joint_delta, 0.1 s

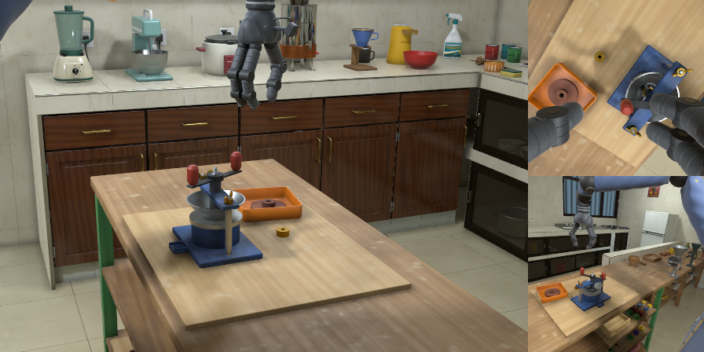R joints 145 8 -138 85 -60 57 -50, 814 -46 339, 1 0 -100, -88 -48 -1, 62, tips 0 -43 177, 15 42 178, -15 42 178. Torso joints 549. Base. Camera 207 -1338 616, 41 86 -30, 90 -43 2

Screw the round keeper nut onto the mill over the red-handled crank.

R483487469488554493307501t500500500i500501500m500500500 B500500500
